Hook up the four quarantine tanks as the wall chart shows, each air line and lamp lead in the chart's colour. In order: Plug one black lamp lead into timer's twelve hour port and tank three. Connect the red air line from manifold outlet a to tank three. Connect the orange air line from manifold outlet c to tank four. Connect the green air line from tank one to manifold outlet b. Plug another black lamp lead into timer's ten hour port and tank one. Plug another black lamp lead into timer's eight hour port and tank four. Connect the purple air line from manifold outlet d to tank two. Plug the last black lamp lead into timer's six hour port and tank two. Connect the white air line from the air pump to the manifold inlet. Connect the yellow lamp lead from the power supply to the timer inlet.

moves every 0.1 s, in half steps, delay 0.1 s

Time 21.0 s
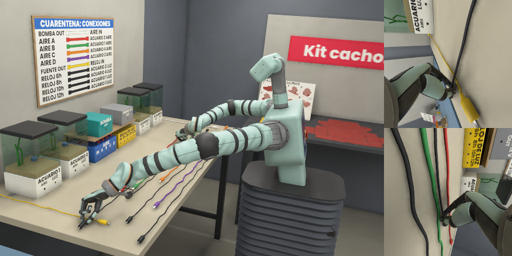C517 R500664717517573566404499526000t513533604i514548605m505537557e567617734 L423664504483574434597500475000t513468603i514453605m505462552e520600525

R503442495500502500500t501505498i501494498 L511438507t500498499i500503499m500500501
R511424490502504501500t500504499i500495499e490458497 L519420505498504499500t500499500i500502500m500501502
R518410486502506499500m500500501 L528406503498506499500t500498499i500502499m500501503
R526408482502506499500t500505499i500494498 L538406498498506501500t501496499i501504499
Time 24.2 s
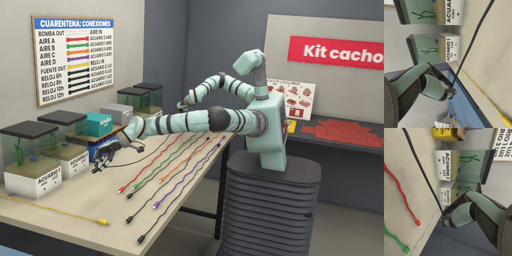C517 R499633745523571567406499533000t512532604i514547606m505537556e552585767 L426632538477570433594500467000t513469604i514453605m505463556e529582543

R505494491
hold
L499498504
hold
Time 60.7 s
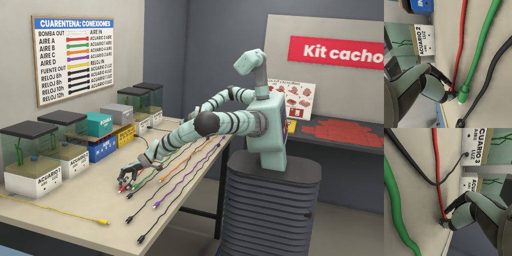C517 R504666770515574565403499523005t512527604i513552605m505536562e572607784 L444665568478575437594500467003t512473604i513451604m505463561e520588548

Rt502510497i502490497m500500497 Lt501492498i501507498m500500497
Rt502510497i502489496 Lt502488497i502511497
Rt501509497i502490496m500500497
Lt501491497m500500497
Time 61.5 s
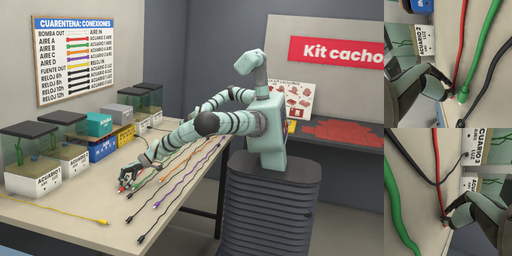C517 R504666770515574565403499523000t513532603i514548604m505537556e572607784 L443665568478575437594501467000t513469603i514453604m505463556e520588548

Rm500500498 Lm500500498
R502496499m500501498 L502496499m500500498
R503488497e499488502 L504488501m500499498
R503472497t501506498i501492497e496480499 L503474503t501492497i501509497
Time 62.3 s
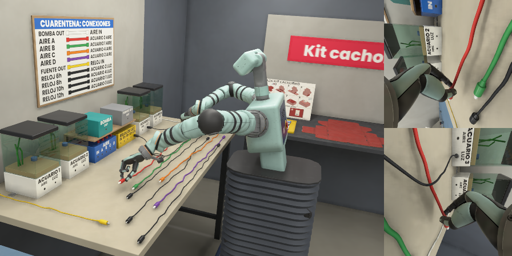C517 R505651767517573566403499526000t513531604i514549605m505538553e572599784 L444652570477573436594500467000t513470603i514453604m506462553e525584545

R523414483504510499500t500506498i501493498 L507418506496500501500t500495499i500505499
R529428485503510497500t500508497i501492497 L509428505496500501500t501493499i501507498
R533446486503508497500t501509497i502491497m500500499 L510442503t501494499i501506498
R530462487502506499500t501510496i502490496 L508456502498500501500t501495499i501504499
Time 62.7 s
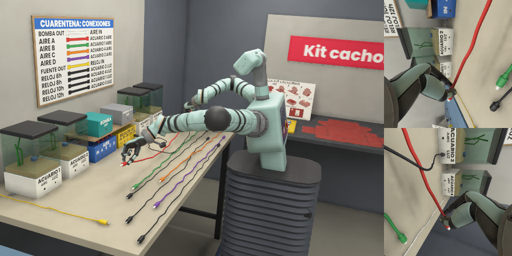C517 R511635764522572566405500531000t513531603i514548604m505538554e572589783 L446636571476572434594500466000t513469604i514453605m506462554e530581543

R523478492i502489496 L506470500t500496499
R516488496t500509497i501491497 L506482500
R508494500502502501500t500505499i500495499 L504490501t500495499m500501501
R504496501t500503499i500497499 Li500505498
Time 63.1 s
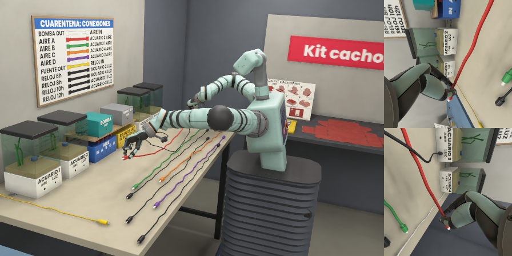C517 R514632763523571567406499533000t513531604i514547605m505538553e573586783 L446632571476571434594500466000t513469604i514453605m506462554e531581542

Rt500504499m500500501
Ri501496499
Rm500500502 Li501506498
hold
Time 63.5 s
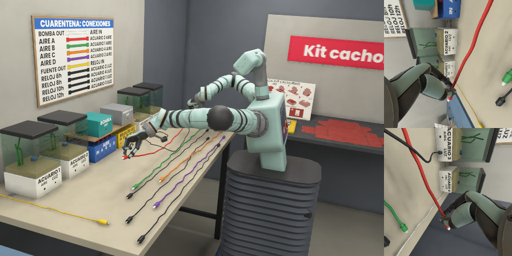C517 R514632763523571567406499533000t513531604i514548605m505537554e572586783 L446632571476571434594500466000t513468604i513452605m506463554e531581542

hold
hold
hold
hold
hold
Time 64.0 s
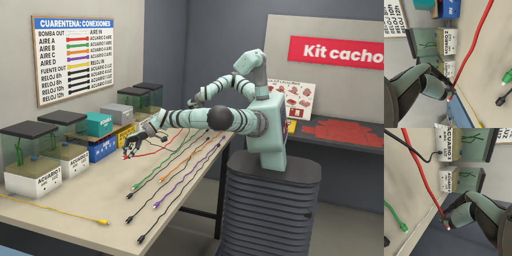C517 R514632763523571567406499533000t513530604i514548605m505538555e572586783 L446632571476571434594500466000t513468604i513453605m506463554e531581542

hold
hold
hold
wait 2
B505504500
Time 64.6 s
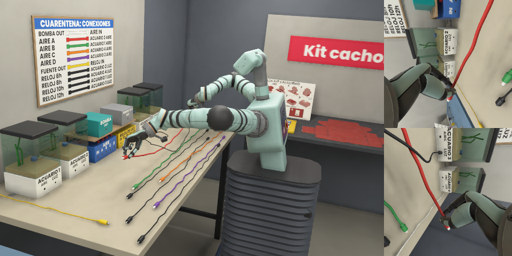C517 R514632763523571567406499533000t513530604i514548605m505538555e572586783 L446632571476571434594500466000t513468604i513452605m506463554e531581542

B514511500
B521517500
B519516500
B511509500
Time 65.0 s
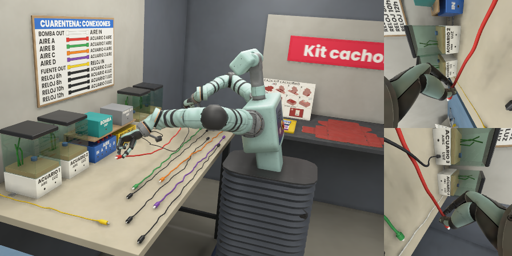C517 R504633759523571567406500533000t513530604i514547605m505538555e563586779 L436633567477571434594500466000t513469604i513452605m506463554e522581540

hold
hold
hold
hold
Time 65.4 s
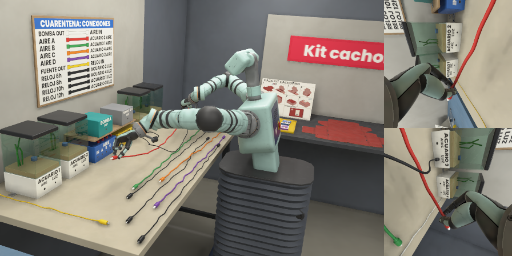C517 R506632760522571567406499533000t513530604i514548605m505538555e563586779 L438631568476571434594501466000t513469604i513452605m506463554e522580539

hold
hold
hold
hold
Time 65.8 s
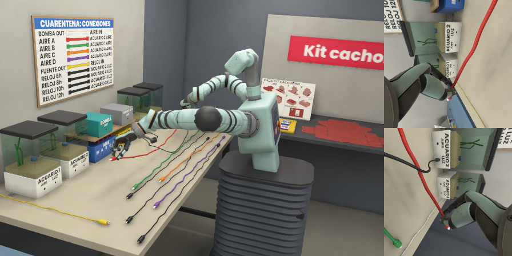C517 R504632759523571567406499533000t513530604i514547605m505538555e563586779 L436633567476571434594500466000t513469604i513452605m506463554e522581539

hold
hold
R492504498 L495504509
R482508497 L491508518
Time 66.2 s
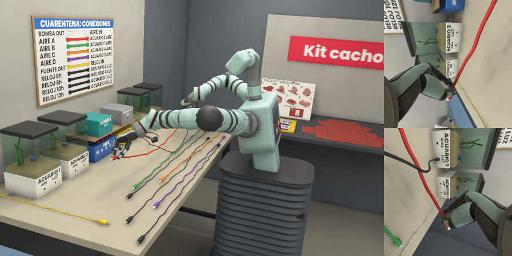C517 R504633759523571567406499533000t513530604i514547605m505538555e562586779 L436633568476571434594500466000t513469604i513452605m506463554e521581539

R469516494 L482516535
R456526488 L476522552
R441534480500496500500t500506498i500495498 L475530572500502500500
R435536472500490500500t500507498i500494498m500500499 L476532583500506500500
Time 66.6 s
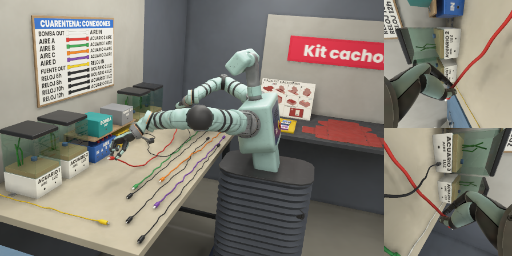C517 R493639756523571567406500533000t513531604i514547605m505538555e553592775 L431639579476571434594500466000t513469604i513452605m506463554e510583546

R450526472498478499500t500509497i501492497 L486524577500516500500
R469516477496468499500t501510497i502491497 L496516561501528498500
R483508479498464499500t501511496i502490496m500500499 L504510549501536496500
R487506480499464498500t501512496i502489496 L504506540499538496500
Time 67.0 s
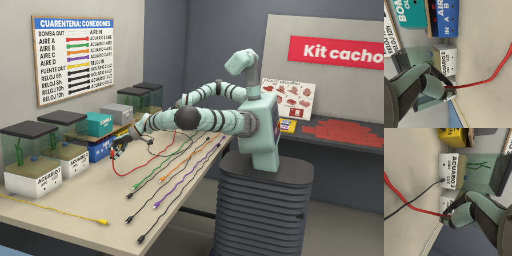C517 R484644751510571569401502513000t513531604i514547605m505538554e551598774 L428644593466571439586498449000t513469604i513452605m506463554e504585551

R482508481497466497500t500510497i501491497 L503506536499536496500t501494498i501507498
R480510482497466497500t500506498i500495498 L501508533499536496500t501492497i501509497m500499499
R482508483499466498500t500507498i501493498 L501506535499536496500
R484506481499466498500t500509497i501491497 L505504536499536498500t501491497i502510497e499494502
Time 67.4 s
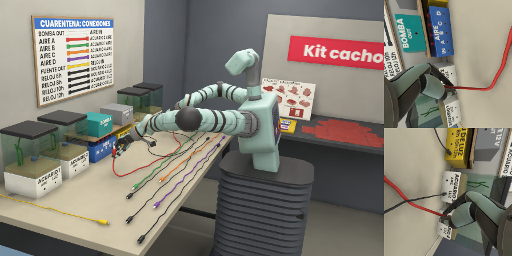C517 R479646747495572569401505487000t513531604i514548605m505538553e553601775 L428646602453572449569494428000t513469604i514453605m506462554e505585550

R484504481499466498500t501510496i502490496 L505504535501536498500i502509497m500500499
R484504481499466496500t501512496i502488496 L505504535499536496500t501490497i502510497
R484506481499466496500t501513495i502488495 L503504534499536496500t501488496i501511496
R484506481499466496500t501511496i502489496 L501504535499536498500t501489496i501510496
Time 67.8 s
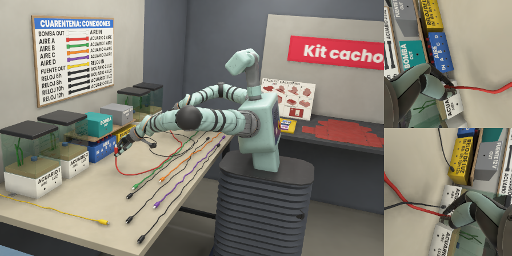C517 R474648743479573565408508462000t513531604i514547605m505538553e555602776 L428647610442573463546492412000t513469604i514454605m506462553e504584551

R482504481499466498500t501513495i502488495 L503504536497536497500t501488496i502512496
R482502481501466498500t501512496i502489496 L505504535497536497500t501486495i502513495
R484502481501466496500t501513495i502488495 L505502535497536497500
R484502481501466496500 L505502536497536497500
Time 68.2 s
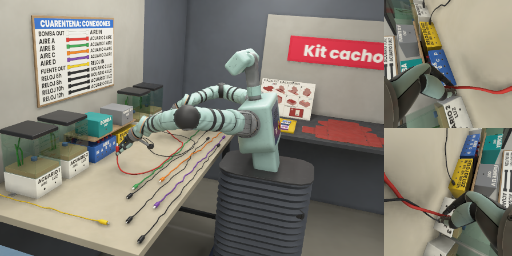C517 R469650738465573559421511439000t513531604i514547605m505538553e555603777 L428649618436573478520488403000t513469604i514454605m506462553e503584553

R484502481501466496500 L505502536497536497500
R484506483501466496500 L503500536496536499500
R482508489501466496500 L501502535496536499500
R482512491501468496500 L498506532496536499500
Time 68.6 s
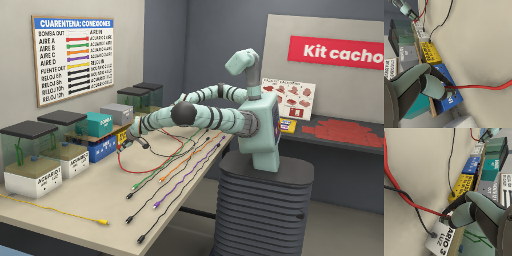C517 R464651734454574549440515421000t514531604i515547605m505538553e554603776 L428650627433574494493485401000t513469604i514454605m506462553e499582558

R483512493501470498500 L495512528498534499500
R486514498502474499500 L494516523498530499500
R487516501502478499500 L492518521498526501500
R487516501500480500500t500511497i500490496 L490520520499522502500
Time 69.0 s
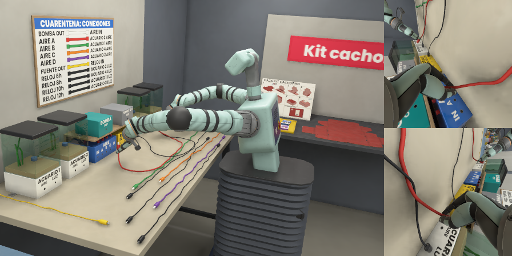C517 R460655733446575540457517411000t514531604i515547605m505538553e553603775 L426654633434574508470483406000t513469604i514454605m506462553e495590560

R487518503500486500500t500507498i500494498e486506490 L488524515500514500500
R486520505500492500500t500505499i500495499 L485524510498508499500
R491514502i501495498m500500501 L490516508
R496508501i501494498 L495508505
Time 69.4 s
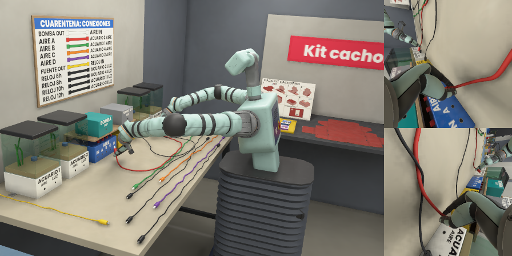C517 R457660734444575535464517408000t513531604i514548606m505538553e551605774 L422660636435575512463483409000t513469604i513454605m506462553e492596564

R500502500502500501500t501506498 Lt501488496i502512495
Lt501492498i502507497
Lt501494498i501506498m500500501
hold
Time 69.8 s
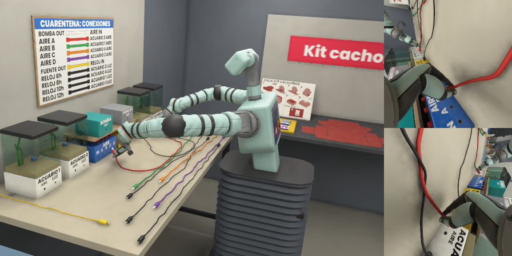C517 R457661734444574536464517408000t513531604i514548605m505538554e550605773 L422660636435575512463483409000t513469604i514453605m506462553e492597564

R502496501
Lm500500501
hold
hold
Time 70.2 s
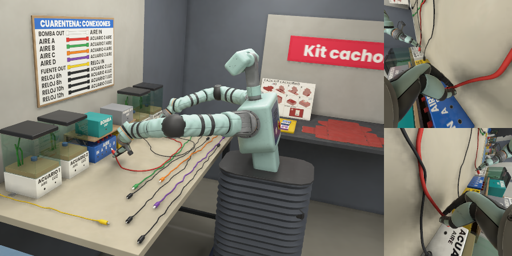C517 R456661734444574536464517408000t513531604i514548605m505538554e550605773 L422660636434575512463483409000t512469604i514453606m506462554e492597564

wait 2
L502498499
hold
L502496499
hold
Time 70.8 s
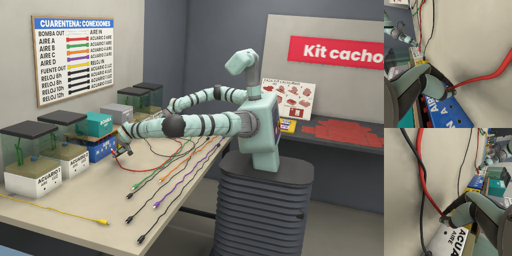C517 R456661734444574536464517408000t513531604i514548605m505538554e550605773 L422661635434575512463483409000t512469604i514453606m506462554e492597564

hold
hold
hold
hold
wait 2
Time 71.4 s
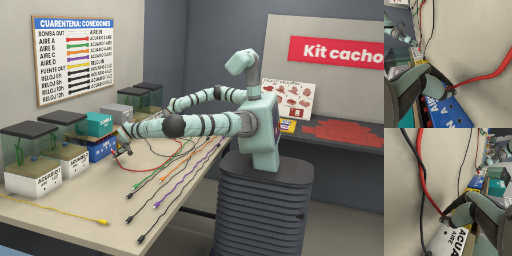C517 R456661734444574536464517408000t513531604i514548605m505538554e550605773 L422660635434575512463483409000t512469604i514453605m506462554e492597564

hold
L502496499501502502500
L502496499501506504500
L501496496502512507500
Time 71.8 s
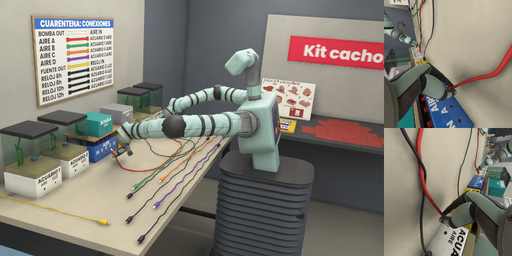C517 R456661734444574536464517408000t513531604i514548605m505538554e550605773 L422660635434574514462483409000t512469604i514453605m506462554e492598564

L500498492504516507500e501520496
L499498489506520508500t501492498i501508497
L498498491506520510500t501493499i501507498
L500498492504518509500t501493498
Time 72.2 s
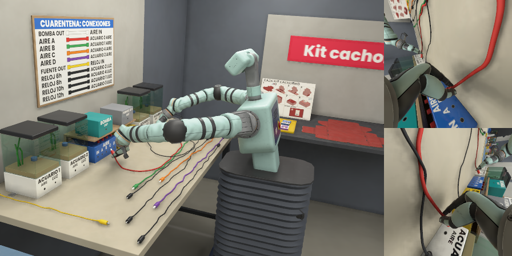C517 R456661734444574536464517408000t513531604i514548605m505538554e550605773 L421661634432569526450483415000t512469604i513453606m506462554e493603562

L500498494504516507500e502534499
L502498494505514505500
L501498496503510505500t501492498i501508497
L501496498501506502500t501493498e498522506
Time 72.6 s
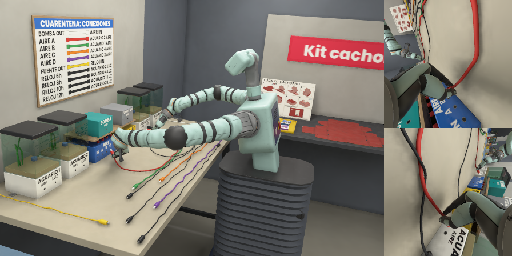C517 R456661734444574536464517408000t513531604i514548605m505538554e550605773 L421661632432565535442483420000t512469604i513453606m506462554e494607561

L502496499e499522504
Le499512504
Li501507498
L502496501501502502500
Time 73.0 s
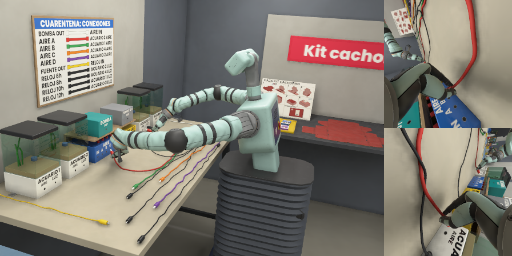C517 R456660734444574536464517408000t513531604i514548605m505538554e550605773 L421661632433565536442483421000t512469604i513453606m506462554e494610560

hold
L502496501500500500500
hold
hold
L502496499500504500500
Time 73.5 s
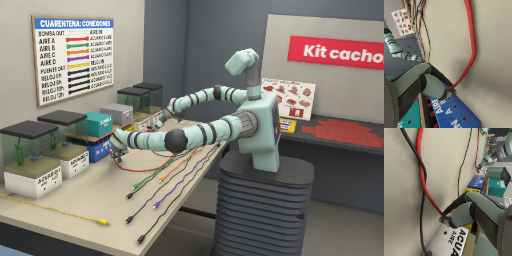C517 R456661734444574536464517408000t513531604i514548605m505538554e550605773 L421661632433564536441483421000t512469604i513453606m506462554e494610560

L501496498500508500500
L499496496500514500500e491524516
L496498493499520502500
L494498490500520500500e489530526
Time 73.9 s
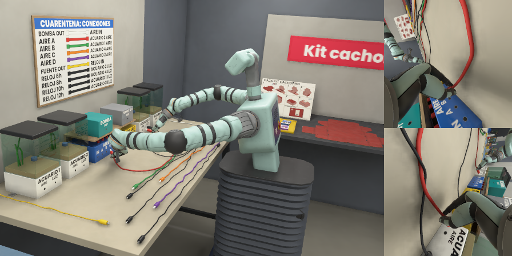C517 R456661734444574536464517408000t513531604i514548605m505538554e550605773 L420661632436564542435483426000t512469604i513453606m506462554e493613563

L496496491500520500500e488528530
L498498493498516499500e488520530
L499496496499512502500
L501496498499508502500
